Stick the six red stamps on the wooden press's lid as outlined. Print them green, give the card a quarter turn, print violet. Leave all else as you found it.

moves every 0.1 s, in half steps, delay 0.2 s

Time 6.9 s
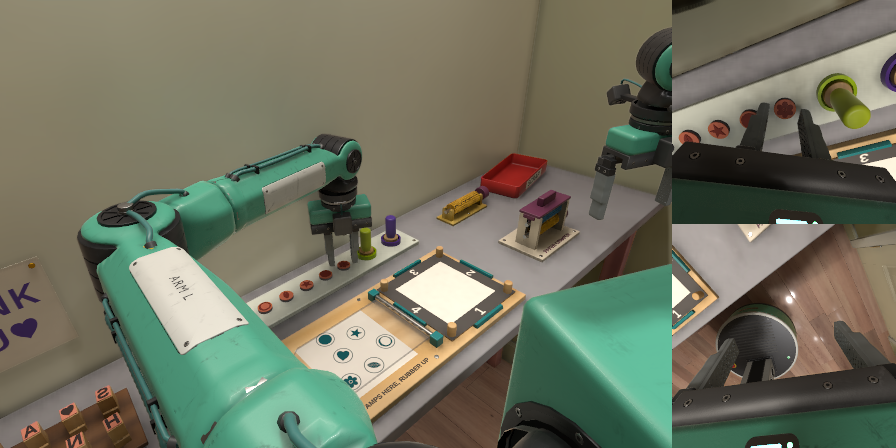C531 R607589395500600500597500525110e695549369 L496625423500600500599500514034e442564346

hold
L500498497500500500490
hold
hold
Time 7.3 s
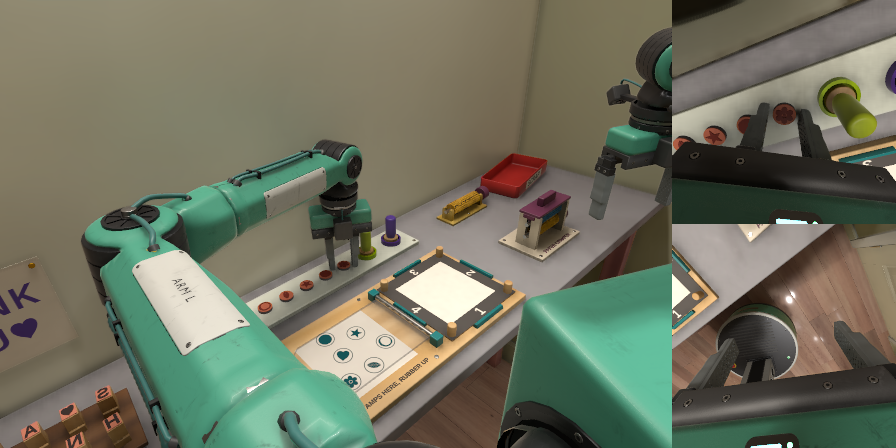C531 R607589395500600500597500525110e695549369 L496626423500600500599500514034e442564347

L500498497500500500497
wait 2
L500494497
L498478496
Re499500502 L499458489e497478498
L501452460500504500500e479474484
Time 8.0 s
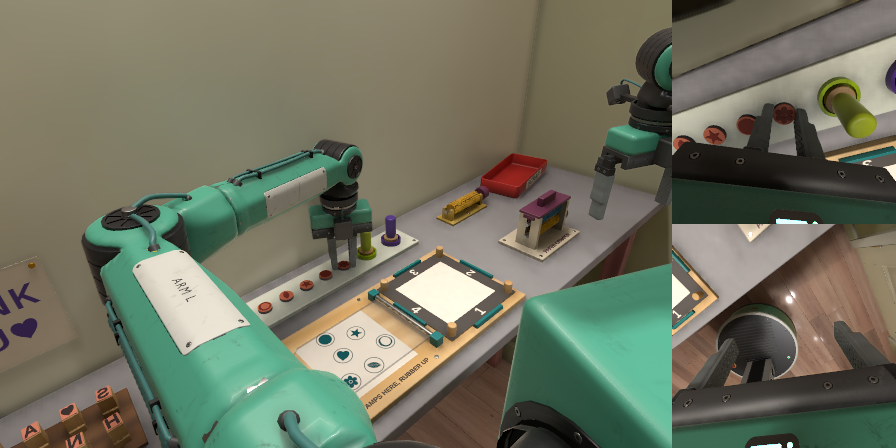C531 R606589395500600500597500525110e695549369 L496625423500600500599500514024e442564346

L499454426500506500500e460476464
R498498496 L498470402500506500500e447482451
L499488390500506500500
L500494389500506500500
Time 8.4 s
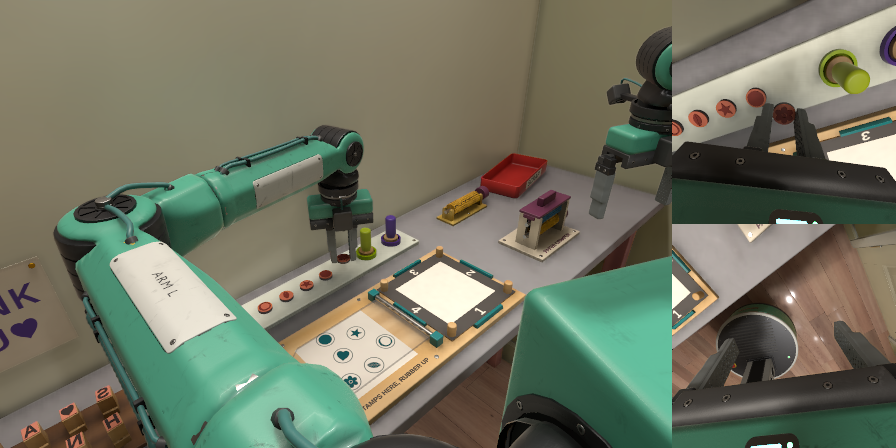C531 R607589395500600500597500525110e695549369 L496617415500600500599500511024e437559342

L502500387498506499500
L502500387498508499500
L502500387498508499500e459496445
L502498387498506499500
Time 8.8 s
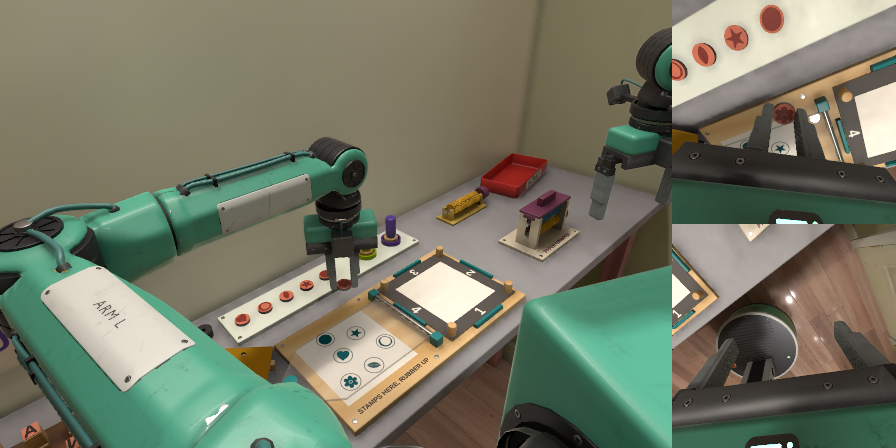C531 R606589395500600500597500525110e695549369 L496615389500600501600500506024e423559327

L502498387498506499500
L502502390498506499500
L501508397498506499500
L502518423497506500500
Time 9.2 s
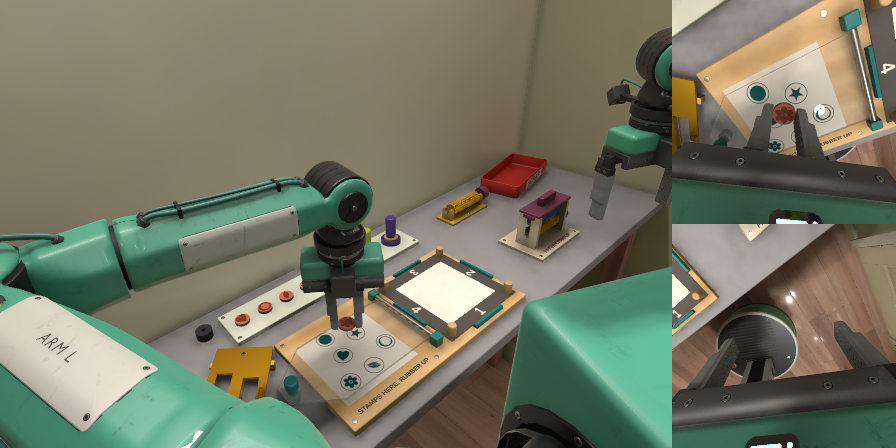C531 R606589395500600500597500525110e695549369 L497616365500600501600500501024e416559315

L500524454497506500500
L500516480
L501506493500502500500
hold
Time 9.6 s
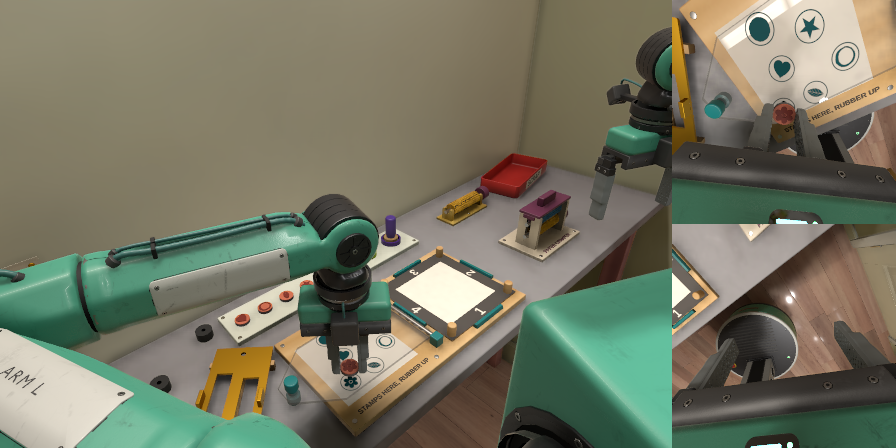C531 R606589395500600500597500525110e695549369 L497620352500600500600500497024e413561310

hold
L501508498
L501518498
L500518497e499506502
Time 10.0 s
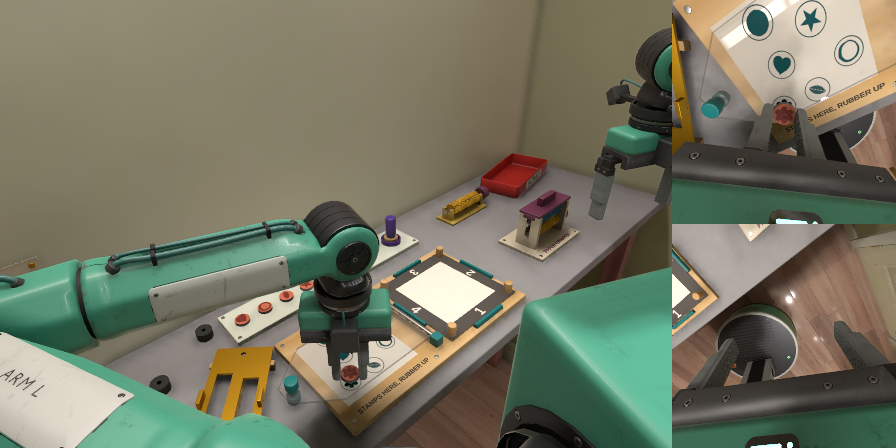C531 R606589395500600500597500525110e695549369 L497620351500600500600500496024e413561310

L500514497
L500510497
hold
L501502498
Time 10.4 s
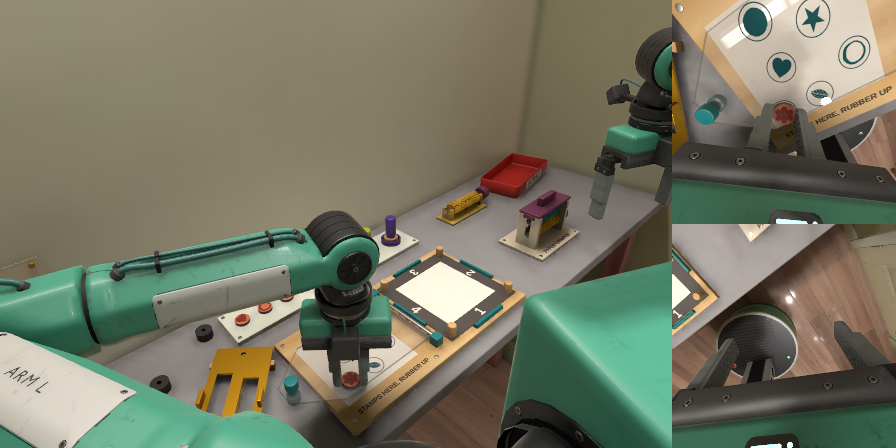C531 R606589395500600500597500525110e695549369 L497623351500600500600500496024e413562310

L501498498500500500507
hold
L500496497
L500486497
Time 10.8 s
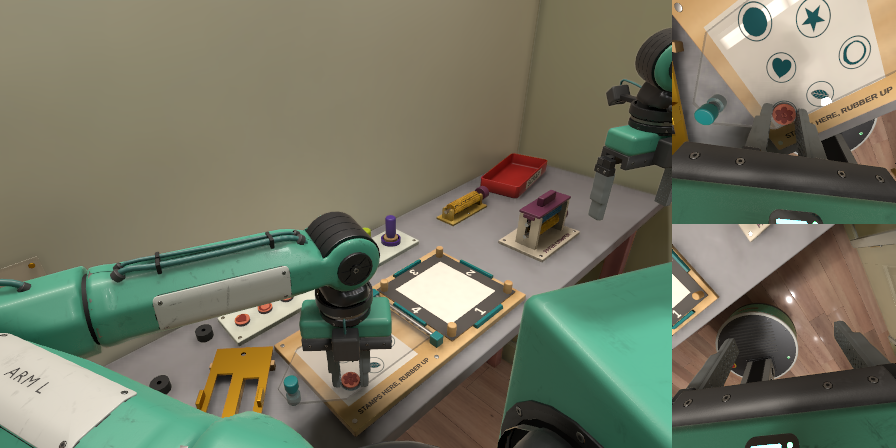C531 R606590395500600500597500525110e695549369 L497623351500600500600500496031e413562311

L500476500
L499470517
L494468541500500500503
L489478570e513488525
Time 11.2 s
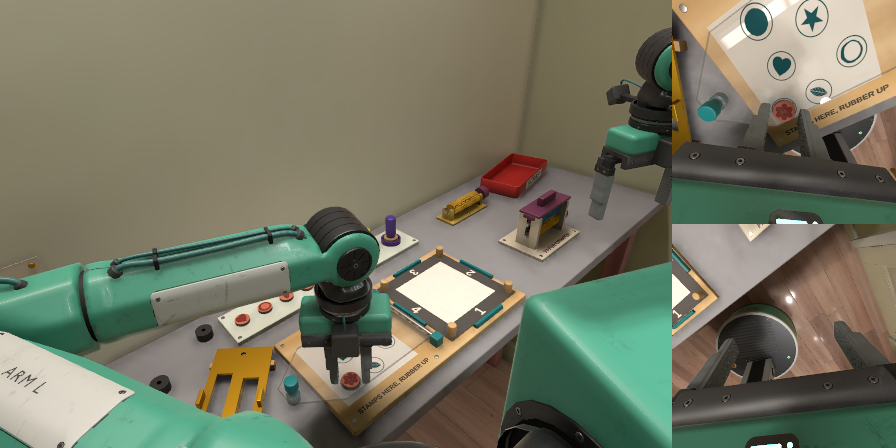C531 R606589395500600500597500525110e695549369 L497620352500600500600500496031e414561311

L486490593e519488535
Re499502502 L485496605
L485496607
L485498607
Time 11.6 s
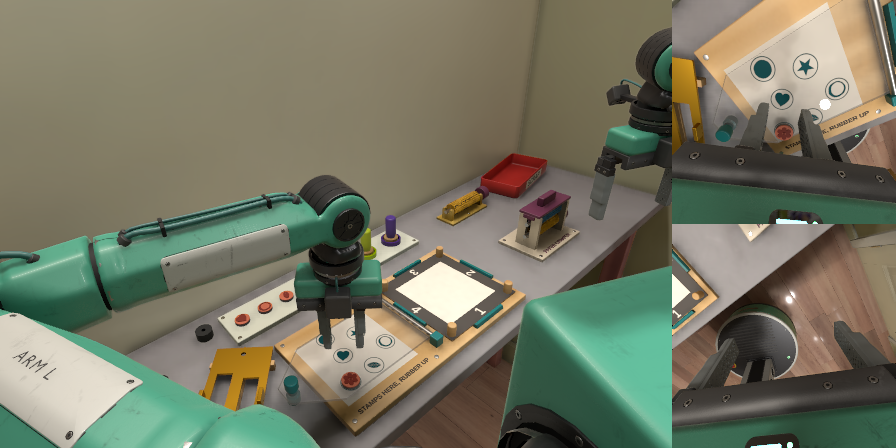C531 R606590395500600500597500525110e695550369 L494617368500600500600500496034e417558318

L483502606
L483500606
L483500606
L484504602
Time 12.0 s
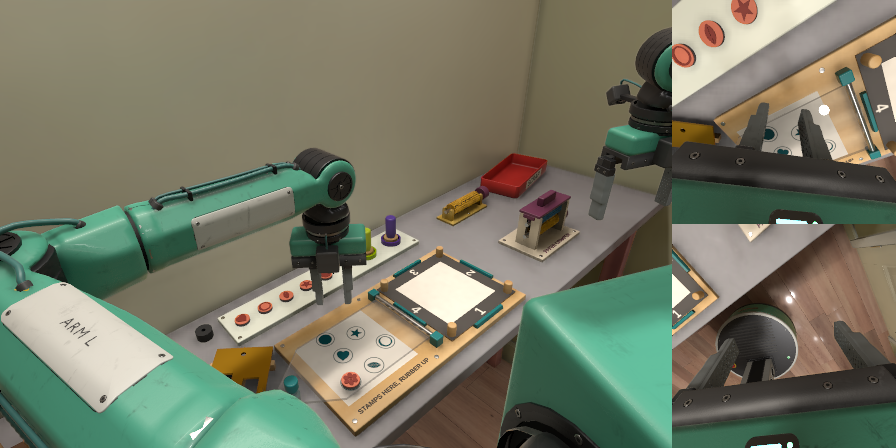C531 R606589395500600500597500525110e695549369 L491616392500600499600500496034e425559329

L486510593
L491522567e536510538
L496530535
L497520513
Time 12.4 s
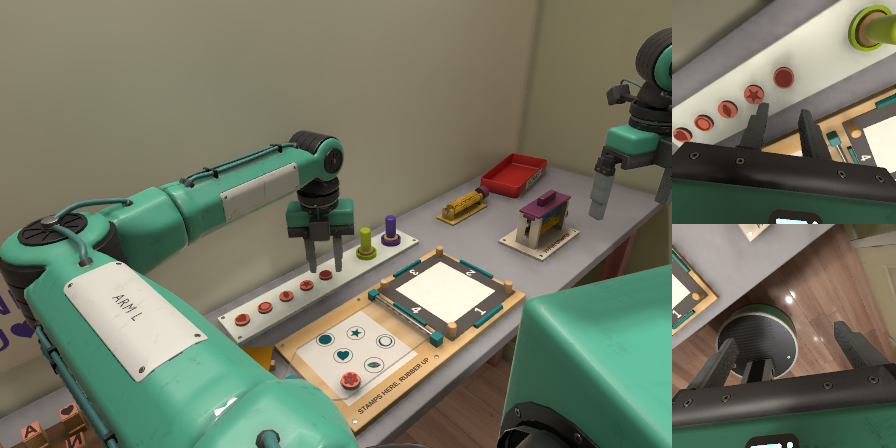C531 R606589395500600500597500525110e695549369 L488618413500600499600500496034e433561338

L497508500
hold
hold
L498512499
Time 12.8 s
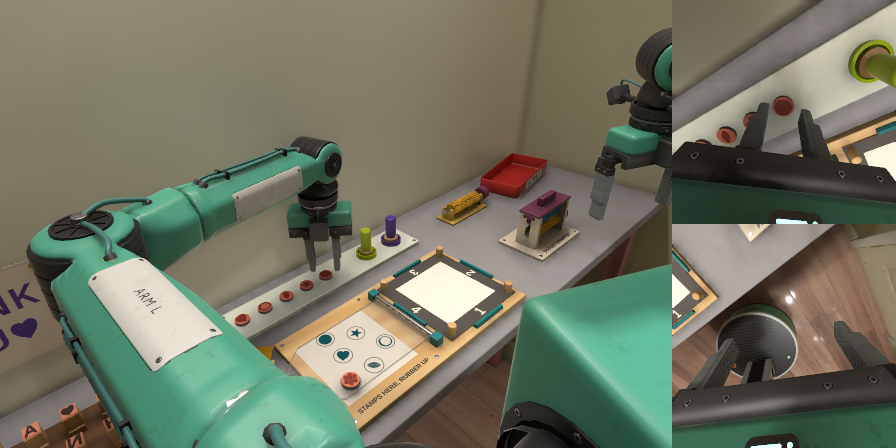C531 R606589395500600500597500525110e695549369 L487622416500600500600500496034e434562339

L498524499
L498522499
L500510497
L500502497
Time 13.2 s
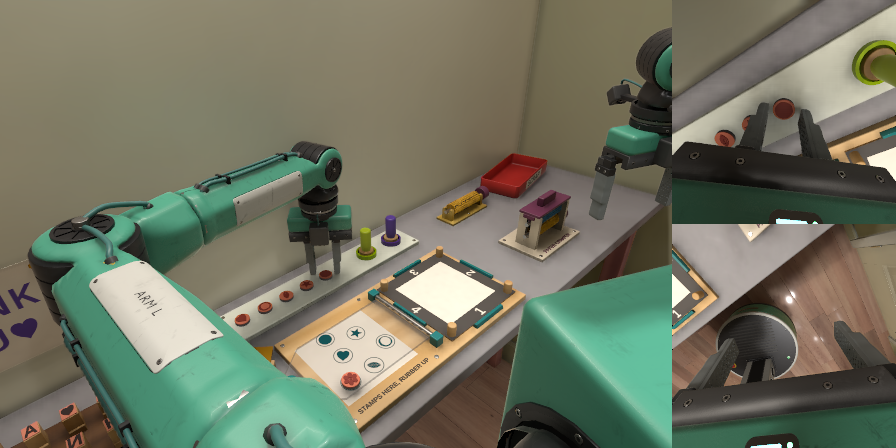C531 R606589395500600500597500525110e695549369 L487625416500600500600500496034e434564339

hold
L498498499500500500489
hold
L501498498
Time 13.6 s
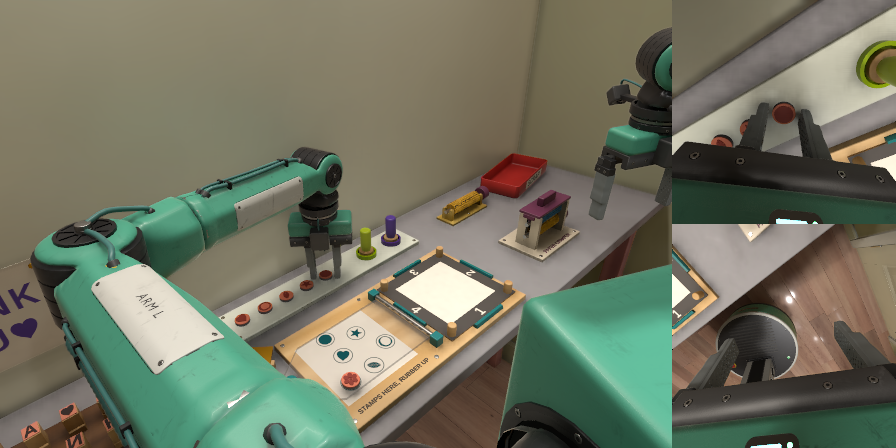C531 R606589395500600500597500525110e695549369 L487626416500600500600500496032e434564339

L501498498500500500497
hold
hold
L500496497
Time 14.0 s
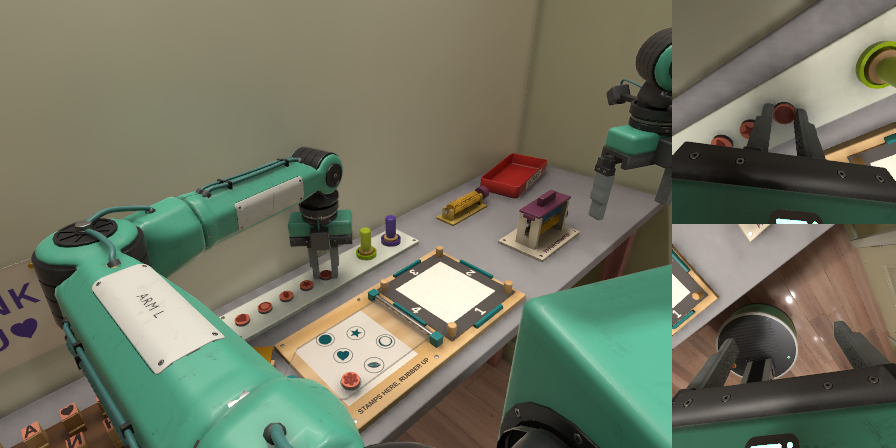C531 R606589395500600500597500525110e695549369 L487626416500600500600500496024e434564339

L500480497
L499462492
L500452464
L500454432e465474463
L500468409
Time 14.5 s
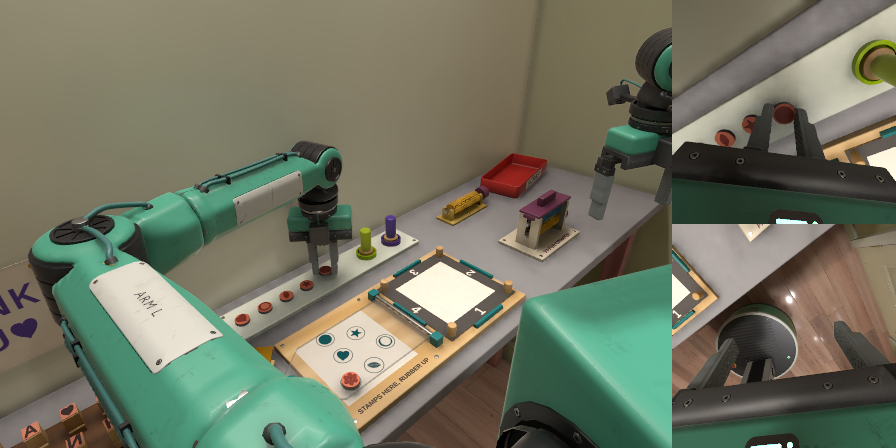C531 R606589395500600500597500525110e695549369 L487621415500600500600500496024e432561337

L500486399
L501498394
L501500394e460500444
L501502397e463496443
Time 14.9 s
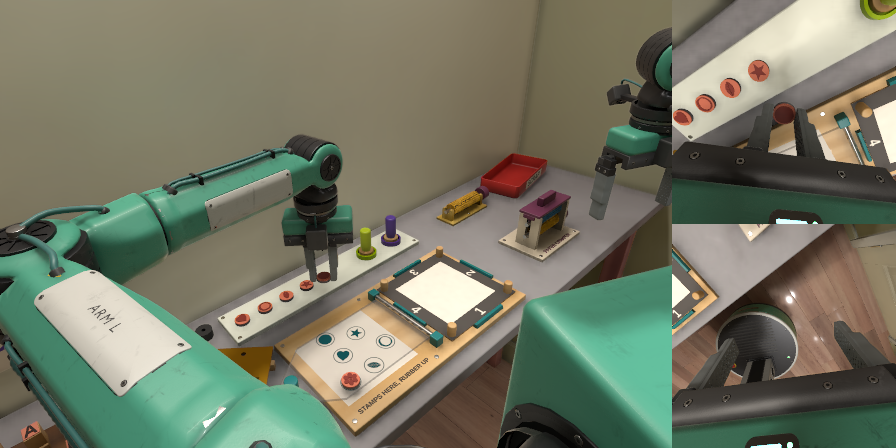C531 R606589395500600500597500525110e695549369 L487616396500600501600500496024e422559325

L502508403
L501518430
L501522463
L501518483
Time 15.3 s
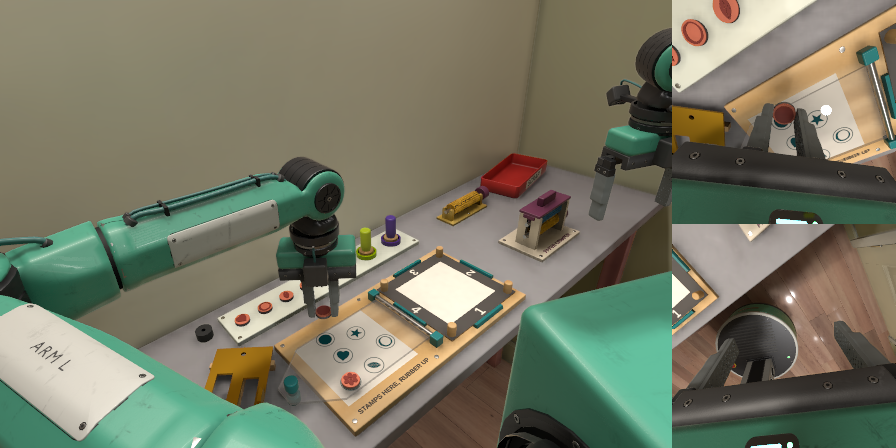C531 R606589395500600500597500525110e695550369 L488617375500600501600500496024e416559314

hold
hold
hold
L501506498
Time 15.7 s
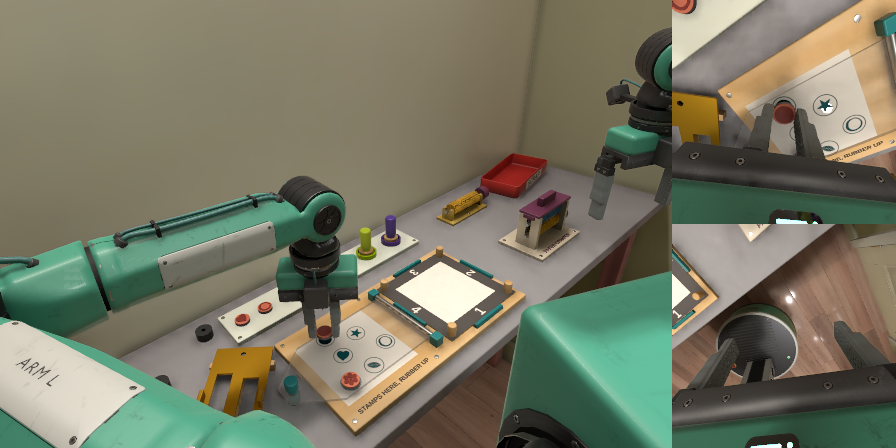C531 R606589395500600500597500525110e695550369 L488620372500600500600500496024e415561314

L501514498
L500518497
L498514499501498498500
L498510499
hold
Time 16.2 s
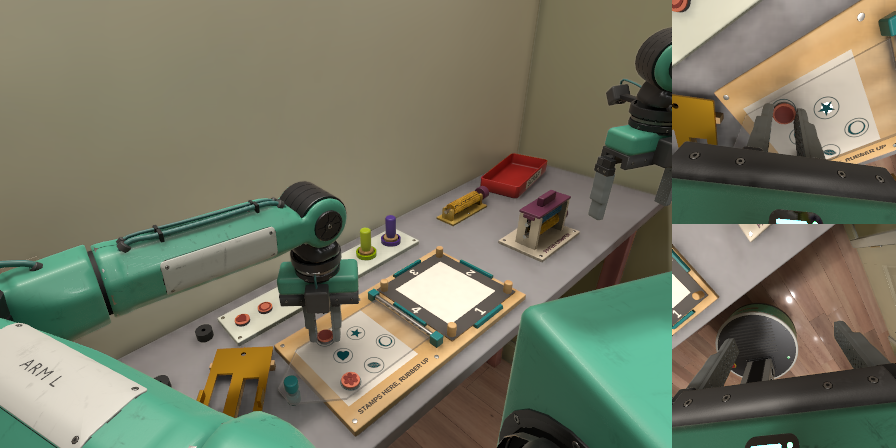C531 R606589395500600500597500525110e695550369 L488623372500600500600500496024e415562313

L498504499
L498498499500500500508
hold
L501496498
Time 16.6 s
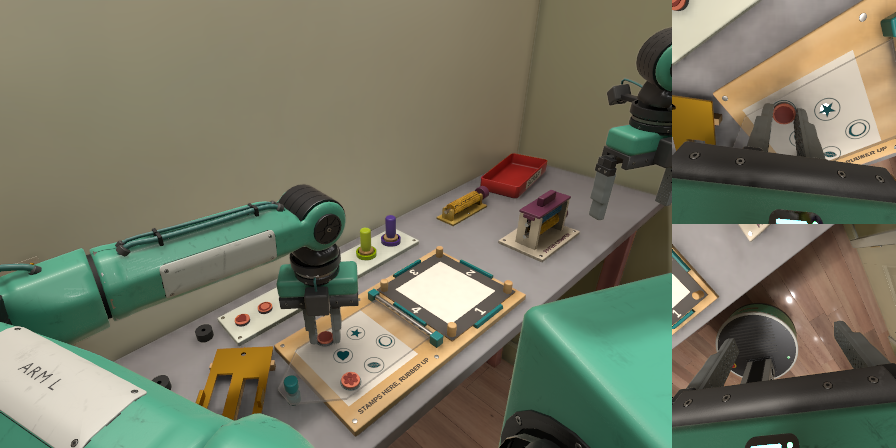C531 R606589395500600500597500525110e695550369 L488623372501600500600499497027e415562313

L502486497
L500476500
L496470515
L491470534
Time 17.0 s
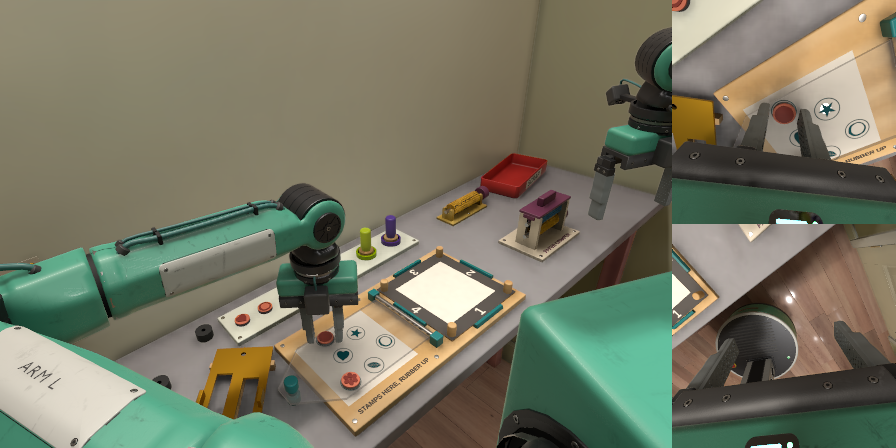C531 R606589395500600500597500525110e695550369 L488622372500600500600500497032e415561313

L485478562
L479488585e525494542
L476496596e532492550
L475500600
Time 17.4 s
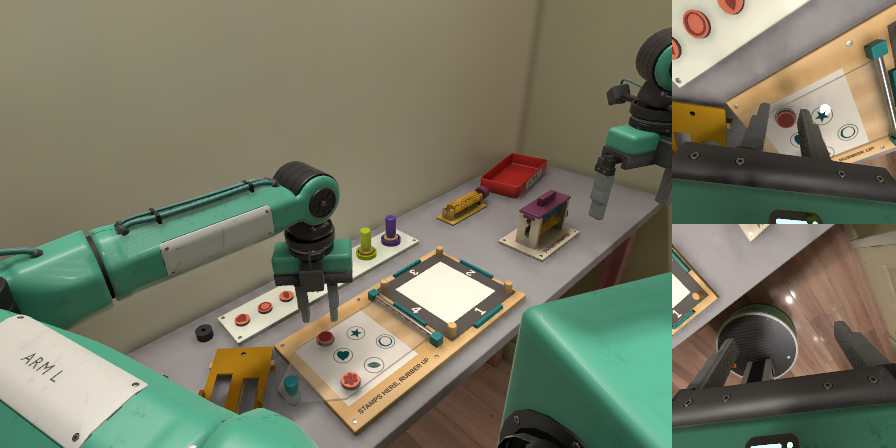C531 R606589395500600500597500525110e695550369 L485617382501600500600499497032e418560319

L476506593502500501500
L478512584
L485522559
L492528529
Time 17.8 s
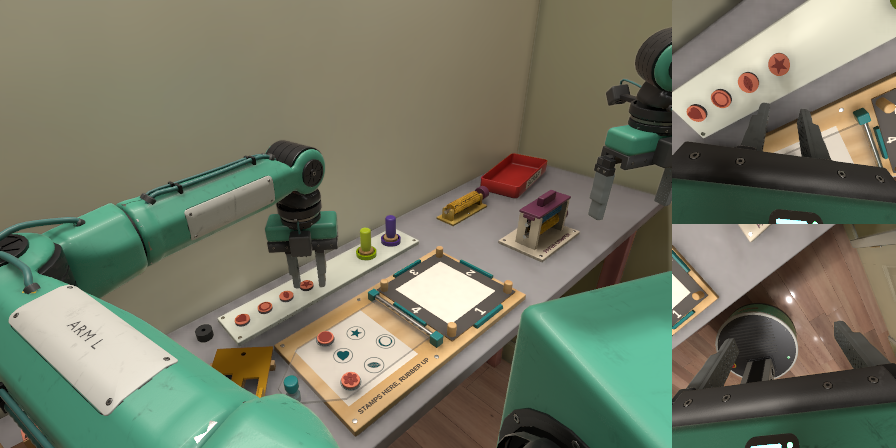C531 R606589395500600500597500525110e695550369 L480617403501600500600499497032e425560329

L495520509
L499506502
hold
hold
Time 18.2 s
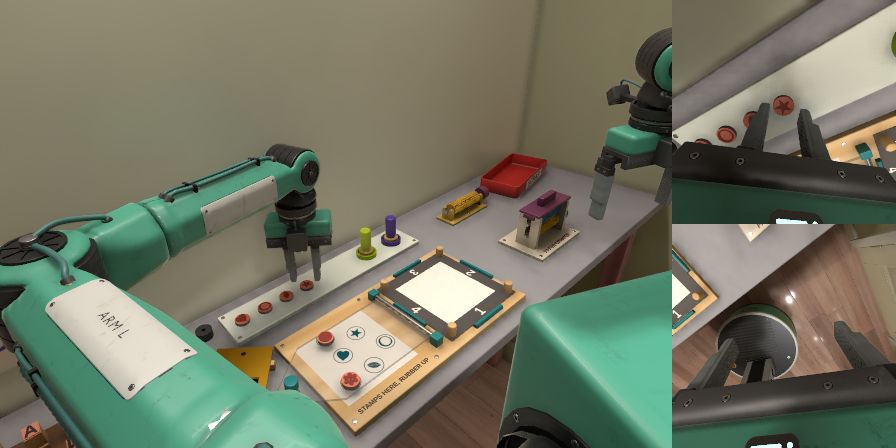C531 R606589395500600500597500525110e695550369 L478622409500600500600500497032e426562331

hold
hold
L500512497
L498524496
L498522496
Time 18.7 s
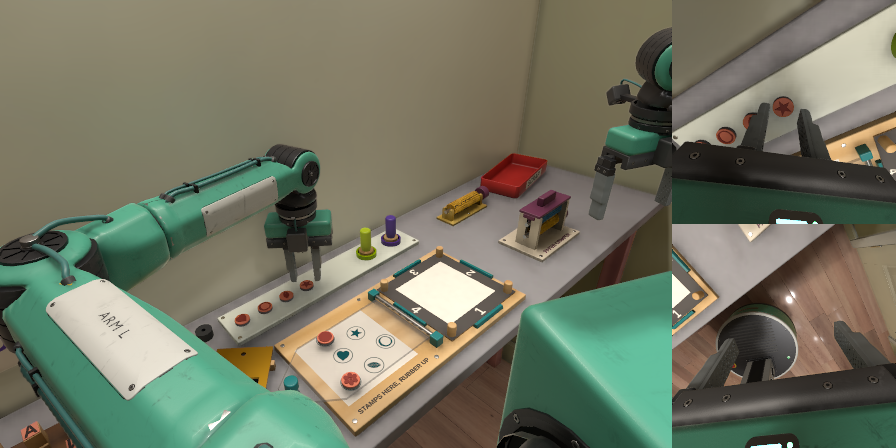C531 R606589395500600500597500525110e695550369 L479622410500600501600500497032e426563331

L500512497
hold
hold
L501498498499500502491
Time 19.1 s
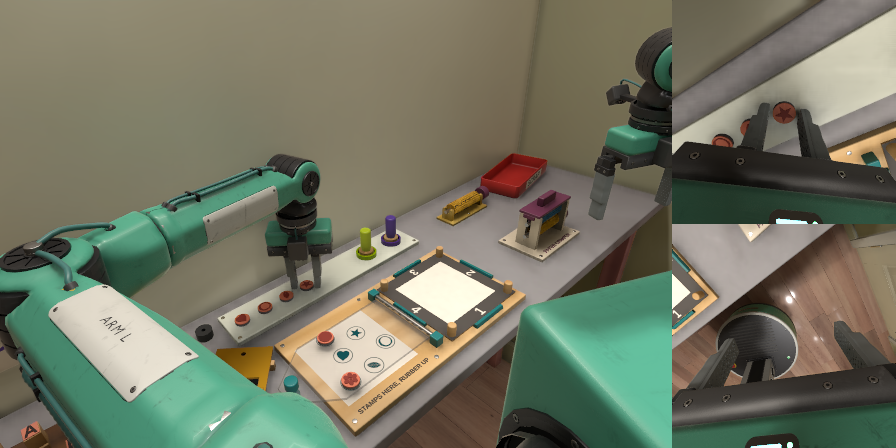C531 R606589395500600500597500525110e695550369 L478626409500600500600500497032e426564331

hold
hold
L498498499501500498497
L498498499
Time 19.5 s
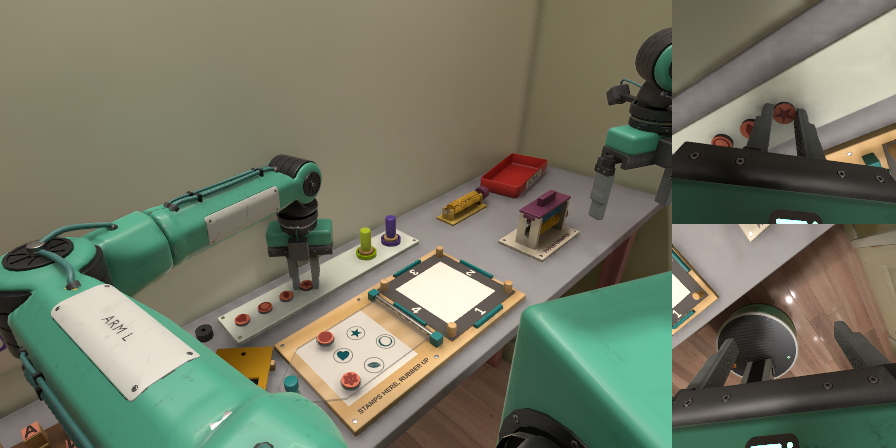C531 R606589395500600500597500525110e695550369 L478626409500600500600500497025e427564331

L500498497500500500500
L501496498
L501480498500498500500e503488502
L503464492500496500500e502478501
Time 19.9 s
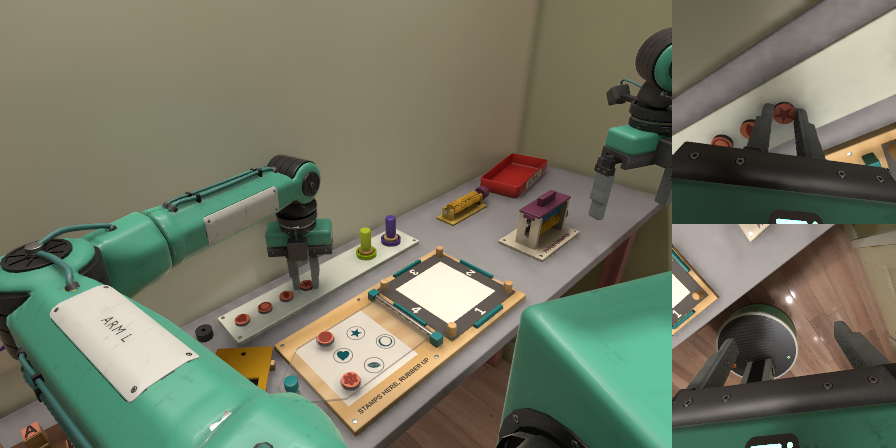C531 R606589395500600500597500525110e695550369 L478626409500600500600500497024e427564331

L515454471500492500500
L529456449500488500500
L541466431500488500500
L548484418500488500500
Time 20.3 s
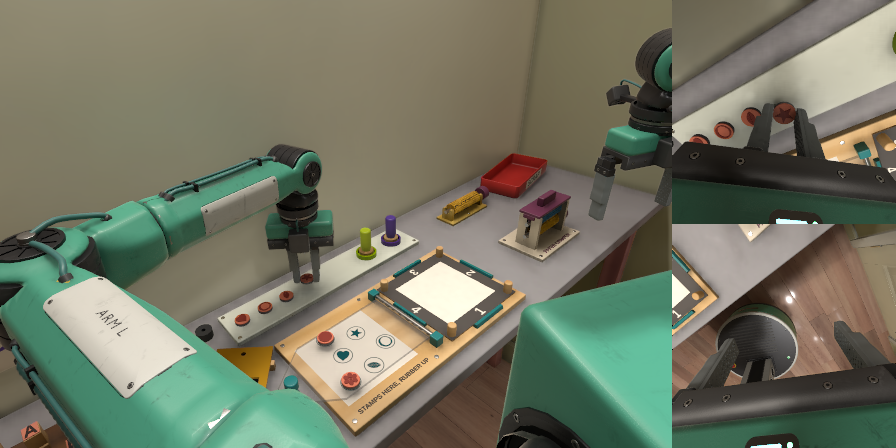C531 R606590395500600500597500525110e695550369 L481619406500600500600500501024e425560329

L552496414500488500500e486494482
L551500415500486500500e491494488
L548504418498486499500e491498488
L545510423498488499500
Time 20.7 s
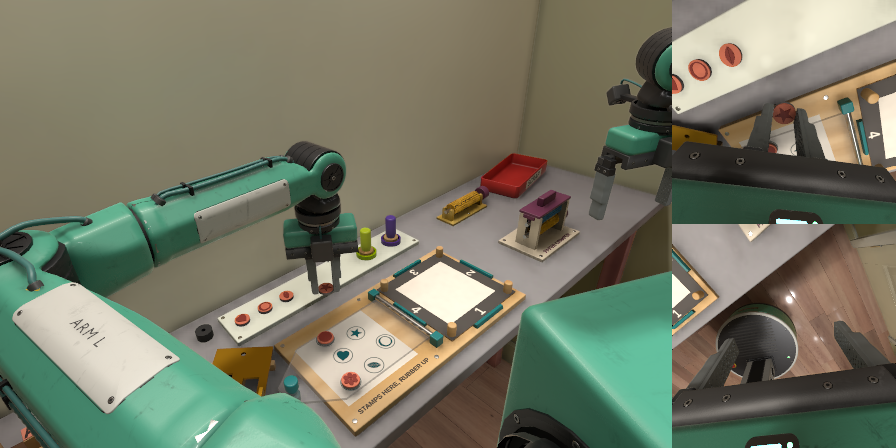C531 R606589395500600500597500525110e695549369 L491616389499600501599501511024e422558325

L532518446498488499500
L518518471500488500500
L507516485
L502506494498498499500
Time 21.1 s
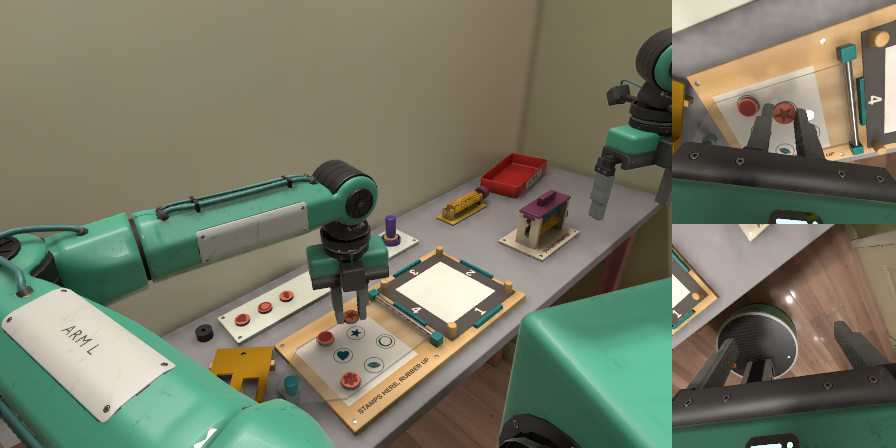C531 R606589395500600500597500525110e695550369 L499619375500600500598500520024e421560324

L500500500
hold
Re499490502 Le499494502
L500506497
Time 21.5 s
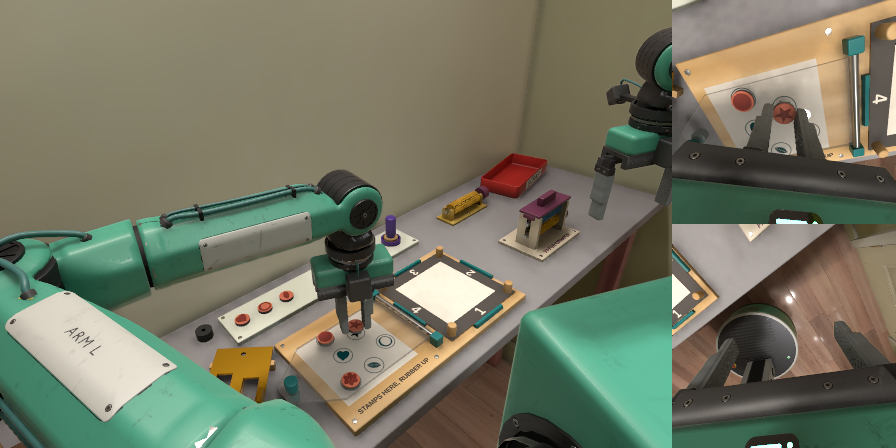C531 R606589395500600500597500525110e695550369 L500620374500600500597500522024e421560324

L500514497503500500500
L500520497
L500514500
L500510500
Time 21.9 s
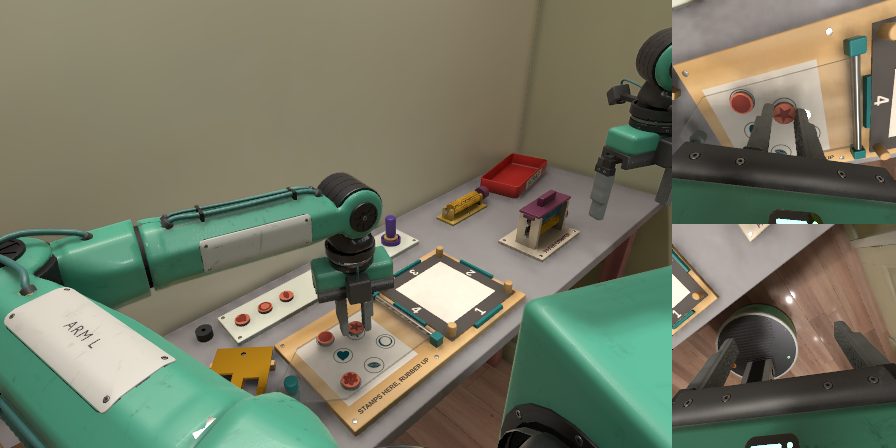C531 R606590395500600500597500525110e695549369 L500622374500600500598500522024e421561324

hold
L500504500
L500498500500500500508
hold
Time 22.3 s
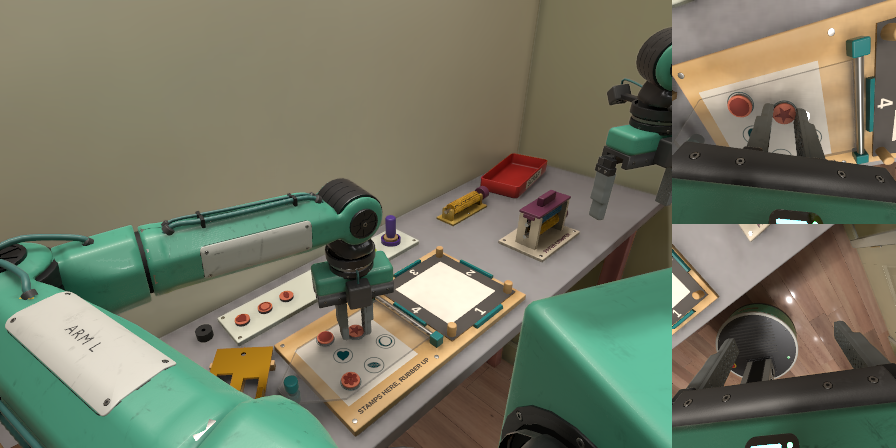C531 R606589395500600500597500525110e695549369 L500623374500600501597500522024e421561324

hold
hold
L500494497
L500486497
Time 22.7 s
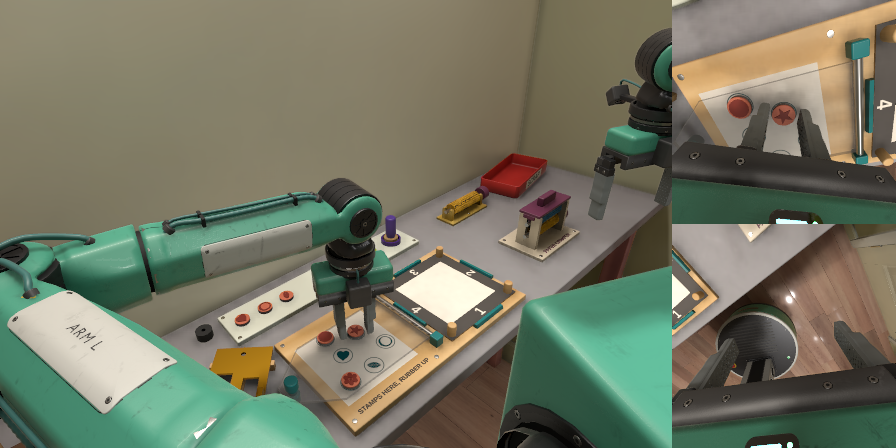C531 R606590395500600500597500525110e695549369 L500623375500600501597500522032e421561324

L497478500500502500500
L487470510500516500500
L470468525500530500500
L449478546500536500500
